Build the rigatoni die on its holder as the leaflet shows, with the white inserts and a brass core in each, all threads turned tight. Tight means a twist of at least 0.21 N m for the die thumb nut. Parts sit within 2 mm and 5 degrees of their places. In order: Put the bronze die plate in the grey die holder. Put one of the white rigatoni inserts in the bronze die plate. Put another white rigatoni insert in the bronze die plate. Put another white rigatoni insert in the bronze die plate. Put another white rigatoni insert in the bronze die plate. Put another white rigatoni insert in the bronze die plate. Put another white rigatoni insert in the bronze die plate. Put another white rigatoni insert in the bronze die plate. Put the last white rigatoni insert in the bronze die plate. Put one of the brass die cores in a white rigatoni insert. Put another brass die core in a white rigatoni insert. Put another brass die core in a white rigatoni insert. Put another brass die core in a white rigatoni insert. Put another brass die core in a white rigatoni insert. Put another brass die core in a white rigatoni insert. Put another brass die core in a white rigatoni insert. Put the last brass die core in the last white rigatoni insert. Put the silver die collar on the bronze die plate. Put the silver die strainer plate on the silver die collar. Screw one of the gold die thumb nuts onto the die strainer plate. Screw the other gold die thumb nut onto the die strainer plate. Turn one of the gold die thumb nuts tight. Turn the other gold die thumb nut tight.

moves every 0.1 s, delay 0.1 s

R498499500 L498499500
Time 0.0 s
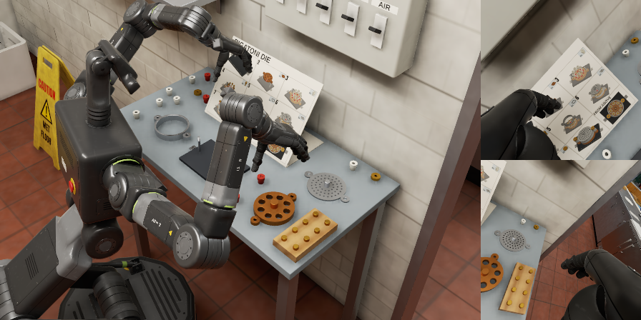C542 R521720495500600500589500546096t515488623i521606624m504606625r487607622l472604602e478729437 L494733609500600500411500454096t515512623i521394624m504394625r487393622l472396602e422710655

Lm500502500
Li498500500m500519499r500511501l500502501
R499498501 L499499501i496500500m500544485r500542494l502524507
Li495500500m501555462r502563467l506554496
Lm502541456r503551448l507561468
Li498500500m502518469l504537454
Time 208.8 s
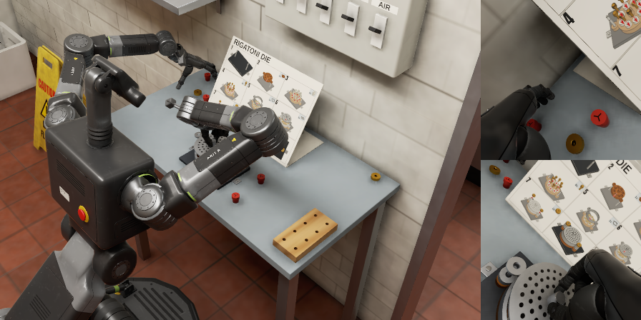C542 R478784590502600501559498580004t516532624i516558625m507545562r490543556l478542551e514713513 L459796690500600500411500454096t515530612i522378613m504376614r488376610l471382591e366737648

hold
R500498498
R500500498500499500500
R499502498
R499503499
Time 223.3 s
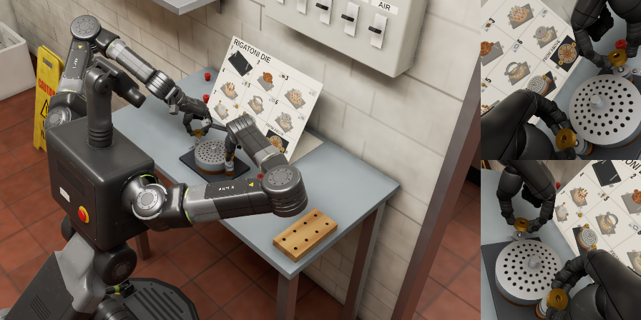C542 R491785575481598502513500599022t516526624i524563625m506564625r490542556l478542551e525728477 L466785603500600500404500472022t515474624i524437626m506437625r490458556l478459551e379717642

Lt502483496i498510497r500499499
hold
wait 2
L499499500
L499500501
hold
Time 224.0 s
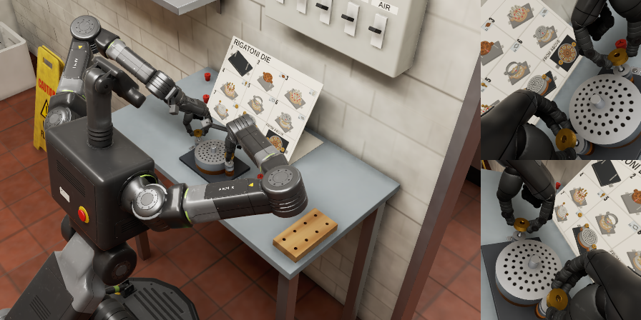C542 R491785575481598502513500599022t516526624i524563625m506564625r490542556l478542551e525728476 L466786604500600500404500472022t515474624i524438626m506437625r490457556l478459551e379717642

L499499500
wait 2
R499499500 L499499499
R499500501 L500500498
R499501501 L500501498
R499502501 L500501499
R499503500 L500502499
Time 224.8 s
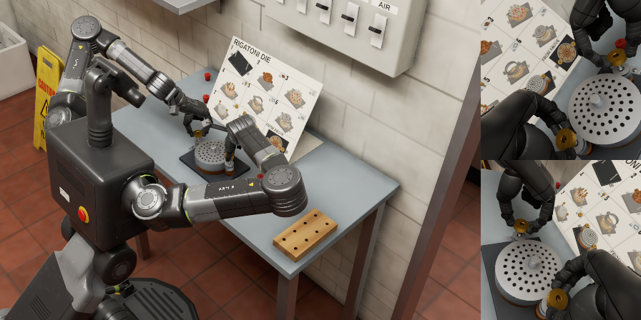C542 R491786576481598502513500599022t516526624i524563625m506564625r490542556l478542551e525728477 L466786603500600500404500472022t515474624i524438626m506437625r490457556l478459551e379718642

R499503499 L499502499
R499503499 L499502499
R499503499 L499502500
R499503499 L499503499
R499497499 L499497499
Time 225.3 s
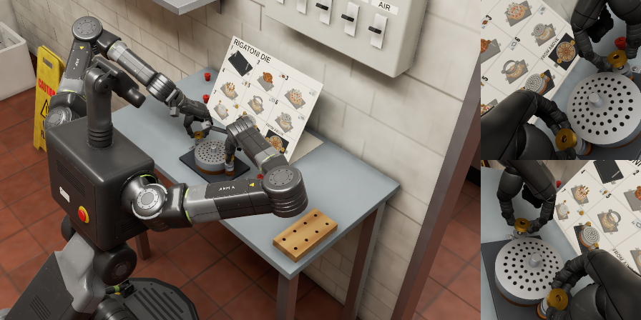C542 R491788576481598502513500599022t516527624i524563625m506564625r490542556l478542551e526729477 L466788604500600500404500472022t515474624i524438626m506437625r490457556l478459551e380718642

hold
L499496499
hold
Ri498492498m500490496r500501499
hold
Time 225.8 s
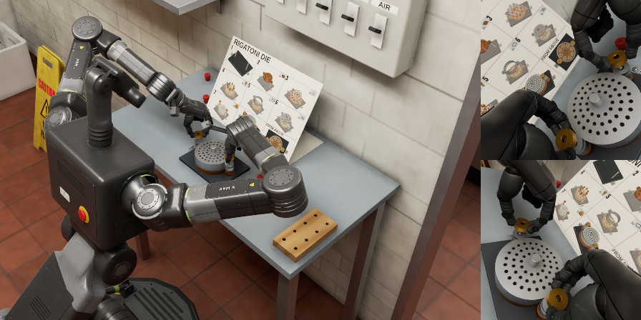C542 R491787576481598502513500599022t516527624i524563625m506564625r490542556l478542551e526729477 L466787604500600500404500472022t515474624i524437626m506437625r490457556l478459551e380718642

R499497500 L499497499
R499494500 L499494499
R499493499 L499494499
L499496500
hold
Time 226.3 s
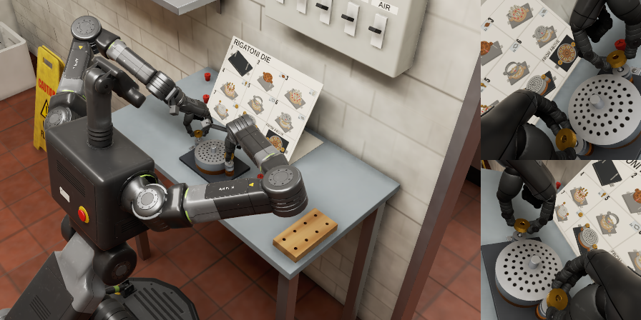C542 R491786576481598502513500599022t516527624i524564625m506564625r490543556l478542551e525728477 L466786603500600500404500472022t515474624i524437626m506437625r490457556l478459551e380718642

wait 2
R499499500
R499501500 L499501499
R500503500 L499503500
R500503500 L500504500
R500503500 L500503500
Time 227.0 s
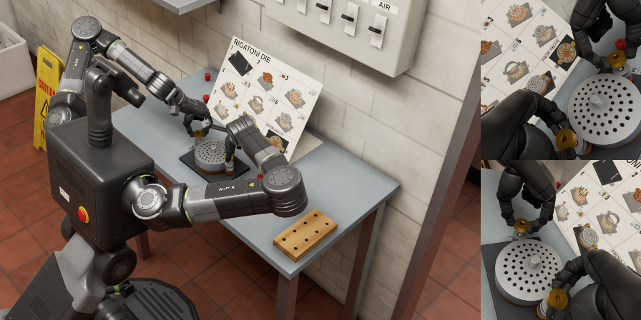C542 R491787576480598502513500599022t516527624i524564625m506564625r490543556l478542551e526729477 L466787603500600500404500472022t515474624i524437626m506437625r490457556l478459551e380718642

R499503499 L499502499
R499502499 L499502499
R499502499 L499502499
R499503500 L499503499
R499504500 L499503499
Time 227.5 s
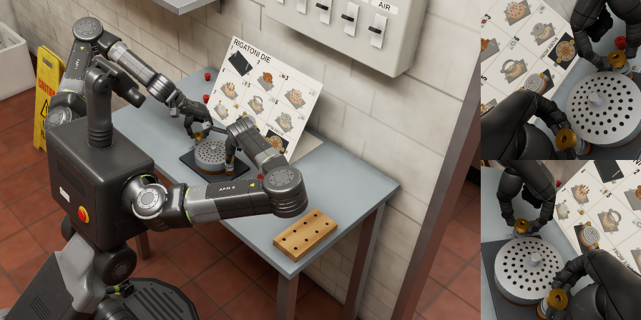C542 R491789576481598502513500599022t516527624i524564625m506564625r490543556l478542551e526730478 L466789604500600500404500472022t515474624i524437626m506437625r490457556l478459551e380719642

R499503499 L499503499
R499502499 L499502499
hold
Rt500517496 L499499499m500509496
R499499499
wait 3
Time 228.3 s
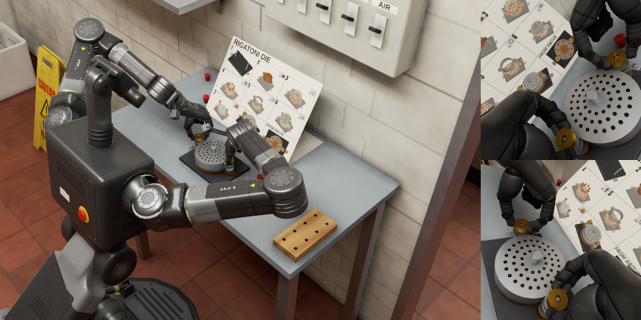C542 R491790576481598502513500599022t515526624i524563625m506564625r490543556l478542551e526730478 L466790604500600500404500472022t515474624i524437626m507437625r490457556l478459551e381720643

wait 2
R499499499500500495500t500509498i500496499m500495498 L498498498t501491498i499505498m500504498
R498498499499500489500t501500500i500499500m500499500 L497498498500499500500t500501500i500501500m500501500
R497498498498500486500t500499500i500501500m500501500 Li500499500m500499500
R494498497498500487500t500498500i499502500m500501500 L496499500t500502500i500499500m500499500
R483499493499500492500t499498500i499502500m500502500 L488500509t500502500i500499499m500499499
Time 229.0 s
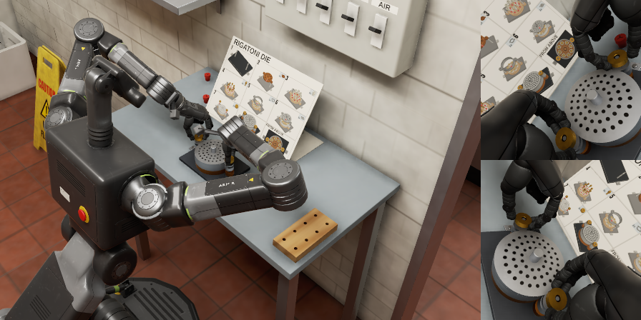C542 R491790576495600501513500599026t516525625i524565626m507566626r490543556l478542551e525727481 L466790604500600500404500471026t515475624i524435626m507435626r490457556l478459551e381720643

R473500490t500497500i500502500m500501499 L480500518t500503500i499499499m500499499
R479500490i500502500m500499499 L482500513t500503500i498498499m500496499r500501504l500500502
R495499493m500495498 L490500500t500501500i497503498l500501503
R508499498m500496498 L501499491t500499500i499504498r500502507l501502506
R512500501 L507499488t500499500i500506498
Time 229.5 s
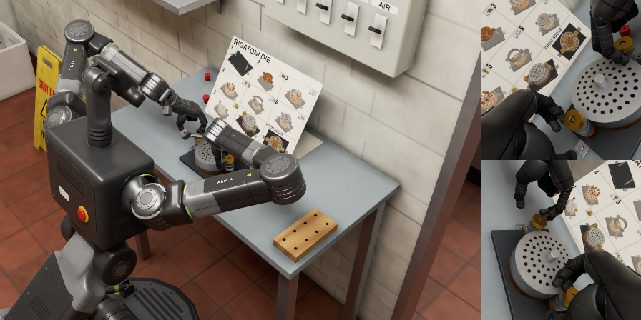C542 R485790573500600500513500599034t516522625i524568626m507573626r490543556l478542551e525725483 L460790608501600500404501471036t515478624i523424626m507430625r490458559l478459553e373722644

R515499500m499495498 L507499485i500508499r500499503l500500503
R517499496m498493498e500500489 L505499482i501510499r500500502l500500502
R517499494m498491497 L503499481i501511499r500500502l500500502
R515499495m498489497 L503499482i501513498
R512500493i499494499m499490497 L500499483i500511498m500505499
